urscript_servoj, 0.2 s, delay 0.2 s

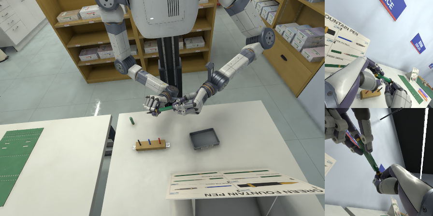R joints -3 7 -53 85 -112 -92 109, 440 -107 196, 85 -47 -22, 15 -19 97, 0, tips 35 64 104, 21 41 64, 6 40 64, -10 38 59, -22 37 55. L joints 8 43 -50 113 43 -1 68, 429 11 242, 2 -97 -23, -100 0 -10, 5, tips 15 -36 124, 25 -55 126, 5 -58 125, -10 -43 56, -22 -41 51. Torso joints 907. Base. Camera 863 4 755, -64 -7 -76, 2 99 -11
servoj([-0.0468, 0.1309, -0.9318, 1.4765, -1.9551, -1.5973, 1.9099]) # right
rq_move(255) # right
set_thumb([0.035, 0.064, 0.104]) # right
set_index([0.021, 0.041, 0.064]) # right
set_middle([0.006, 0.040, 0.064]) # right
set_ring([-0.010, 0.038, 0.059]) # right
set_little([-0.022, 0.037, 0.055]) # right
servoj([0.1392, 0.7500, -0.8672, 1.9735, 0.7422, -0.0135, 1.1869]) # left
rq_move(241) # left
set_thumb([0.015, -0.036, 0.124]) # left
set_index([0.025, -0.055, 0.126]) # left
set_middle([0.005, -0.058, 0.125]) # left
set_ring([-0.010, -0.043, 0.056]) # left
set_little([-0.022, -0.041, 0.051]) # left
set_torso([0.907])
set_base([0.000, 0.000, 0.0000])

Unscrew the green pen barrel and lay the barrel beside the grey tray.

set_thumb([0.030, 0.081, 0.082]) # right
set_index([0.020, 0.042, 0.063]) # right
servoj([0.1414, 0.7544, -0.8686, 1.9740, 0.7441, -0.0111, 1.1886]) # left
rq_move(255) # left
set_thumb([0.019, -0.052, 0.119]) # left
set_index([0.022, -0.046, 0.122]) # left
set_middle([0.005, -0.051, 0.122]) # left
set_little([-0.021, -0.041, 0.051]) # left
set_base([0.000, 0.000, 0.0001])
